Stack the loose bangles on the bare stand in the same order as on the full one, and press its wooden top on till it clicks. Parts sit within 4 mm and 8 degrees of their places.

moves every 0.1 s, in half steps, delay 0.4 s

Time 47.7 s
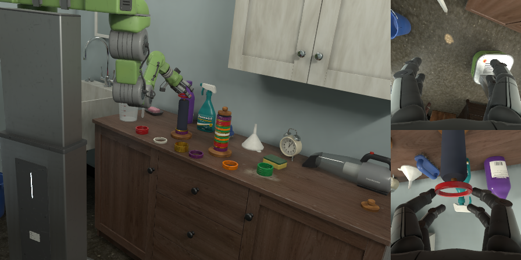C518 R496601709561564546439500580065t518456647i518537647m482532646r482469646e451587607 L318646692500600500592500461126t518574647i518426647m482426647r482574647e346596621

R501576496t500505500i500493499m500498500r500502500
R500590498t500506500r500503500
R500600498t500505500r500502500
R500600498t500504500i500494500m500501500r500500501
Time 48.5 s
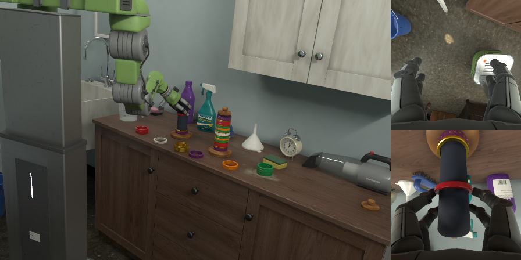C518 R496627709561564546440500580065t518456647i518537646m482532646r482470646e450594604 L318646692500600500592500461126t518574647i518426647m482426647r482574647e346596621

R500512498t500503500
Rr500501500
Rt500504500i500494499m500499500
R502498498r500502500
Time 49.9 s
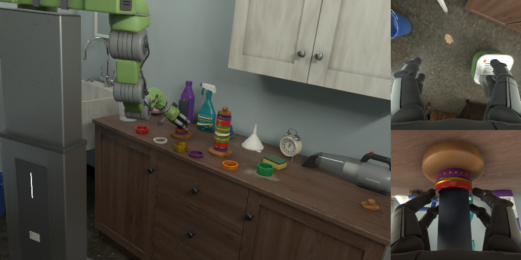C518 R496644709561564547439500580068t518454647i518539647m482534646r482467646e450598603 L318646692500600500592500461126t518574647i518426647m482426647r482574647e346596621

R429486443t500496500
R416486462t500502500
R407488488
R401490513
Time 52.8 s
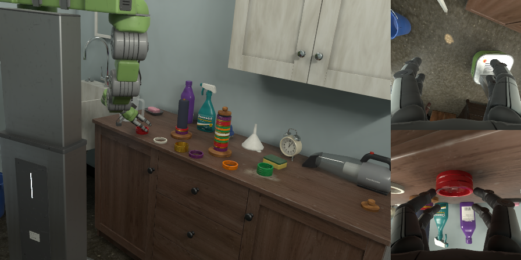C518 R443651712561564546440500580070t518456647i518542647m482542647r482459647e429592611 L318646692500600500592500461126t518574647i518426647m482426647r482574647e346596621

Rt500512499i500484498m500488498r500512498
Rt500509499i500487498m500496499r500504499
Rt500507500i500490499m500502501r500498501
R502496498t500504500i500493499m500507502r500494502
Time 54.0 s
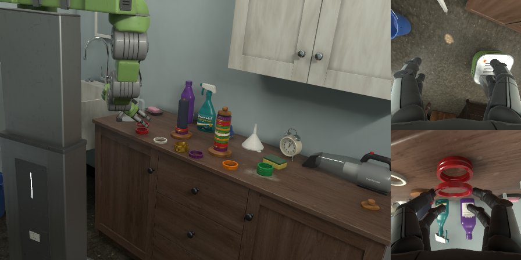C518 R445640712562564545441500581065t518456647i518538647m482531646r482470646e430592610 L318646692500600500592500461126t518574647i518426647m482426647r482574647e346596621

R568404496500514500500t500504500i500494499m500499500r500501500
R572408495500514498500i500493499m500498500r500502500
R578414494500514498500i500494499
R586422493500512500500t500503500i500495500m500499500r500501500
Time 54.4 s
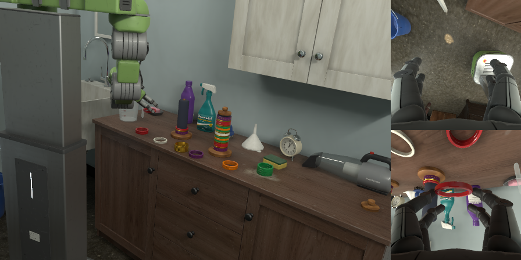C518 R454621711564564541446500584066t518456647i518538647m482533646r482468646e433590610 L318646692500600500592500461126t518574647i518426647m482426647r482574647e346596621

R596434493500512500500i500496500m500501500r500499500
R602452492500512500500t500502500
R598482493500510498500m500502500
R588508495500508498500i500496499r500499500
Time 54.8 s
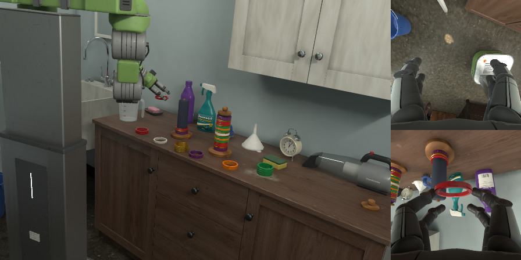C518 R470603710568564535454500589065t518456647i518537647m482531646r482470646e437584614 L318646692500600500592500461126t518574647i518426647m482426647r482574647e346596621

R562520497r500499500
R536520498502502500500
R515514495
Rt500503500m500499500r500501500
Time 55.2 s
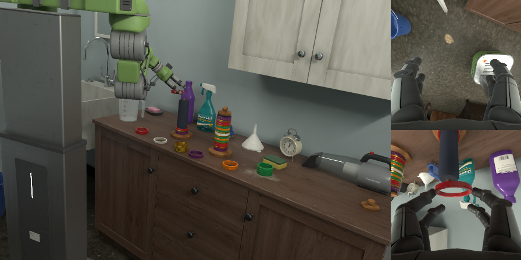C518 R490596709571564530461501592065t518456647i518537647m482532646r482469646e445580617 L318646692500600500592500461126t518574647i518426647m482426647r482574647e346596621

Ri500495500
hold
hold
Ri500496500
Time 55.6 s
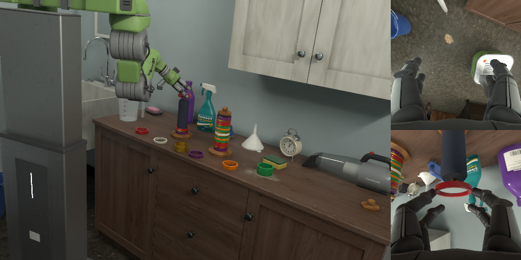C518 R497600709571564529462500593065t518456647i518537647m482533646r482468646e449582617 L318646692500600500592500461126t518574647i518426647m482426647r482574647e346596621

Rm500501500r500499500
hold
Ri500496499
Rt500502499
hold
R502500498t500502500
R502508498
R500518498i500497500
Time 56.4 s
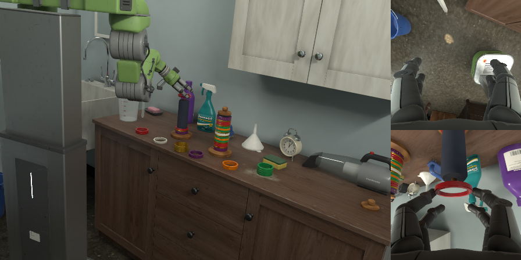C518 R497600709571564529462500593065t518456647i518537647m482533646r482468646e449582617 L318646692500600500592500461126t518574647i518426647m482426647r482574647e346596621

R500530498
R500538498t500504500i500496500m500499500r500501500
R502546498i500495500
R502554498
R502570498t500503500
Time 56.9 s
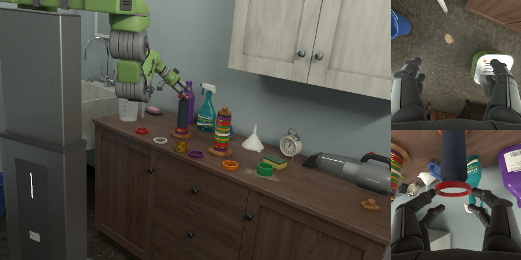C518 R497601709571564529462500593065t518455647i518537647m482533646r482468646e449583616 L318646692500600500592500461126t518574647i518426647m482426647r482574647e346596621

R502584498i500496499
R501594496t500502500m500501500r500499500
R501594496
R499582496
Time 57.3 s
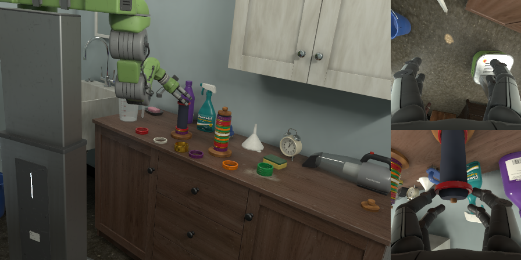C518 R497611709571564529462500593065t518456647i518537647m482532646r482469646e449586615 L318646692500600500592500461126t518574647i518426647m482426647r482574647e346596621

R500566498i500497500
R500544498i500496500
R501528496t500503500m500499500r500501500
R501512496
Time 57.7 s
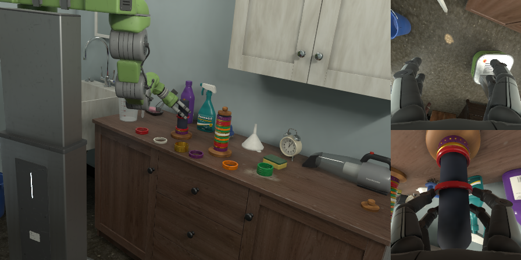C518 R497630709571564529463500593065t518456647i518537647m482533646r482469646e449591614 L318646692500600500592500461126t518574647i518426647m482426647r482574647e346596621

hold
hold
Rr500499500
Rt500502500i500497500m500501500
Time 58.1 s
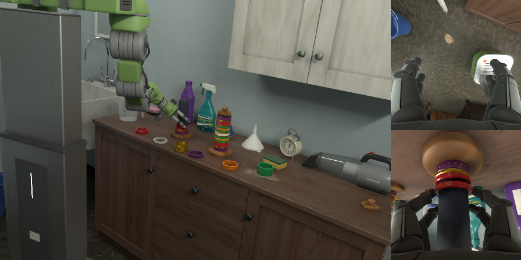C518 R497641709571564529462500593065t518456647i518537647m482533646r482468646e449592614 L318646692500600500592500461126t518574647i518426647m482426647r482574647e346596621

Rt500501500i500499500m500501500r500499500
R502500498t500499500i500501500
Rt500498500i500501500m500501500r500499500
R499498496t500498500i500502500m500502500r500498500
R491494494t500497500i500503500m500503500r500497500
R478492488500502500500t500494500i500508500m500509500r500492500
R455490475t500489500i500513500m500517501r500482501
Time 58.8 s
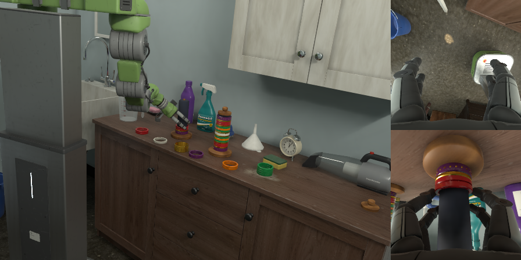C518 R497642709571564529462500593066t518456647i518538647m482533646r482468646e449592614 L318646692500600500592500461126t518574647i518426647m482426647r482574647e346596621

R437488464500504500500t500486500i500516500m500521501r500478501e473506474 Le500502502
R430490449500506500500i500513500m500517500r500482500
R436488438500506500500t500496499
R459488420500506500500t500501499i500503499
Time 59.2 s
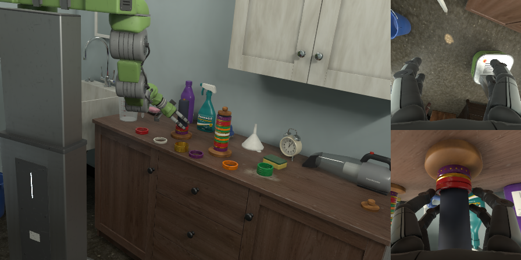C518 R495641708571564529463500593073t518452647i518541647m482536646r482465646e448593613 L318646692500600500592500461126t518574647i518426647m482426647r482574647e346596621

R485484405500508500500t500503500
R512488396500508500500
R533492397500508500500
R547504400500508500500
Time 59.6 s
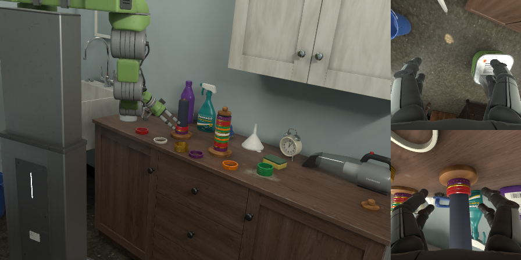C518 R480639697572564527466500594102t518439647i518558647m482557647r482443647e442598601 L318646692500600500592500461126t518574647i518426647m482426647r482574647e346596621

R557514409498508498500
R559520421498508498500
R556522435500506498500
R541518454500504500500
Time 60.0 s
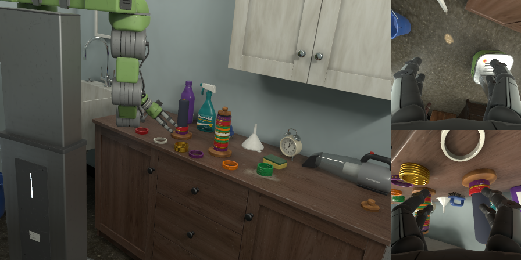C518 R481637679573565524469499595100t518441647i518558646m482558647r482442647e444602587 L318646692500600500592500461126t518574647i518426647m482426647r482574647e346596621

R525512471500504500500
R512504486
hold
R502500498
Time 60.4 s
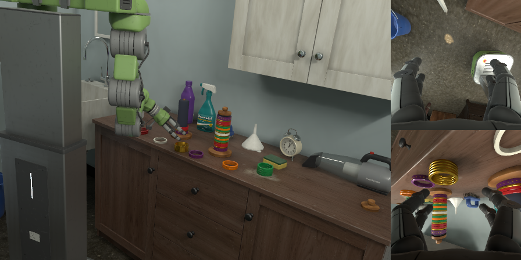C518 R493640662574564520474500596100t518442647i518558646m482558647r482442647e446606572 L318646692500600500592500461126t518574647i518426647m482426647r482574647e346596621

hold
hold
hold
hold
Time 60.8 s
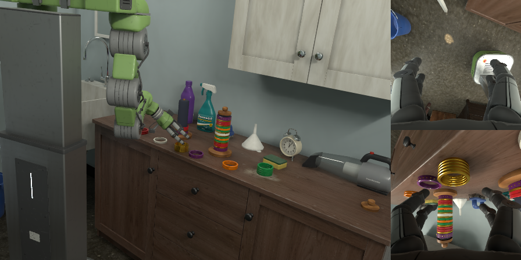C518 R496642658574565519475500597100t518442647i518558646m482558647r482442647e446606569 L318646692500600500592500461126t518574647i518426647m482426647r482574647e346596621

R506510499t500506500i500494500m500495500r500505500e500516502 Le498510502
R512520500500498498500t500512500i500488500m500489500r500511500
R514526500t500511500i500487500m500488500r500512500
R512526500t500508500i500487500m500488500r500512500
R508524499t500504500i500494500m500490500r500510500
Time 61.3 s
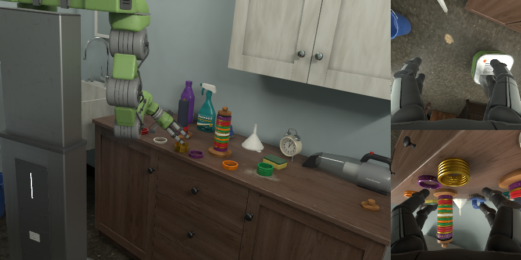C518 R496642658574564519475500597100t518442647i518558646m482558647r482442647e446606570 L318646692500600500592500461126t518574647i518426647m482426647r482574647e346596621

R504518497t500504500i500495500m500495500r500505500
Rt500505500i500497500m500496500r500504500
R500502498t500497500i500496500m500496500r500504500
Rt500503500i500489499m500489499r500511499
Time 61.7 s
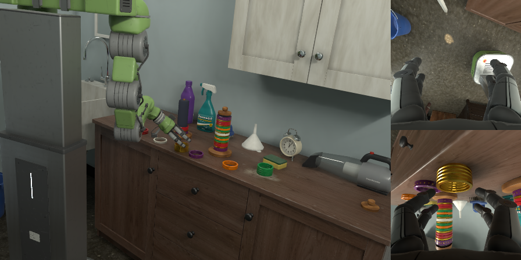C518 R499648659574564519474501597072t518455647i518542646m482543647r482457647e447609570 L318646692500600500592500461126t518574647i518426647m482426647r482574647e346597621

Rt500507499i500484498m500485498r500515498
R502500498t500510499i500484498m500485498r500515498
Rt500510499i500485498m500489498r500511498
Rt500508500i500489499m500497500r500503500
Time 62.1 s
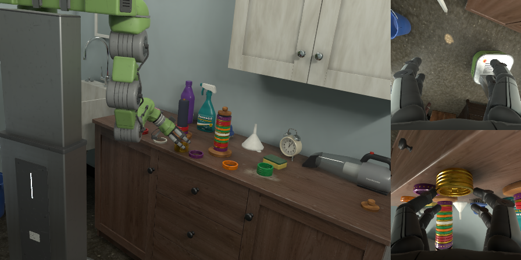C518 R499649659574564519474500597067t518456647i518539646m482539647r482461647e447609570 L318646692500600500592500461126t518574647i518426647m482426647r482574647e346597621

Rt500506500i500491500m500503501r500497501
R500498498t500504500i500494500m500507502r500493502
R500486498
R502470500t500503500i500495500m500505501r500495501
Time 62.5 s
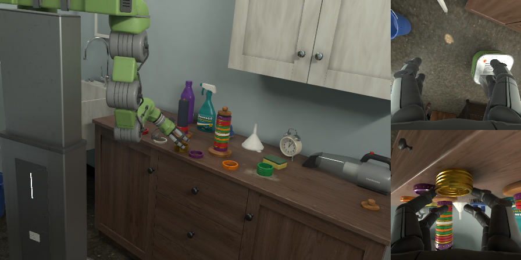C518 R499650659574564519474500597063t518457647i518536646m482523644r482478644e447610570 L318646692500600500592500461126t518574647i518426647m482426647r482574647e346597621

R501444506t500502500i500495499
R500422514m500503500r500497500
R501404526i500495499
R501396538i500496500
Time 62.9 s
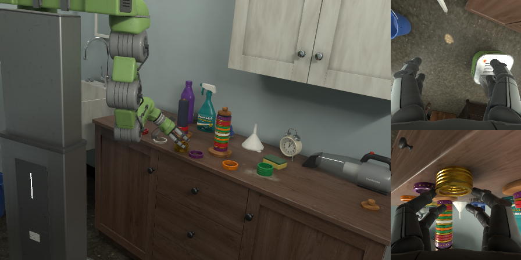C518 R499648659574564520474500597064t518457647i518537647m482529646r482472646e447609570 L318646692500600500592500461126t518574647i518426647m482426647r482574647e346597621

R500396545t500502500m500501500r500499500
R500398549
R500402555
R499406561m500501500
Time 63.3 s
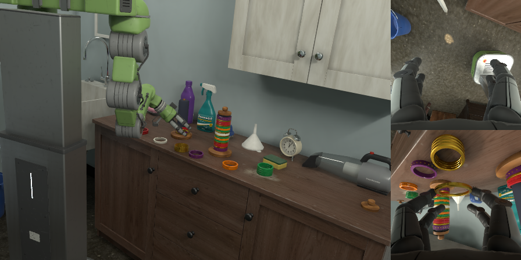C518 R499631663574564520474500597064t518456647i518536647m482532646r482469647e447607574 L318646692500600500592500461126t518574647i518426647m482426647r482574647e346597621

R496412570r500499500
R495422578
R494440590
R493460597i500497499
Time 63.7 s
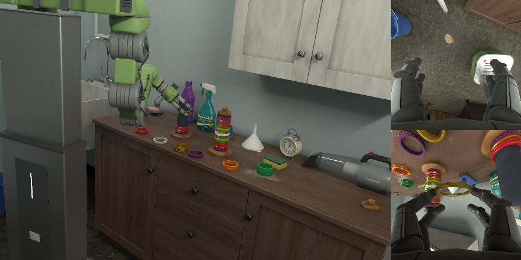C518 R499611674574564519475500597065t518456647i518536647m482532646r482468646e448600588 L318646692500600500592500461126t518574647i518426647m482426647r482574647e346597621

R492490595i500496499
R496516582
R498526555t500503500m500499500r500501500
R499524531i500495500m500498500r500502500
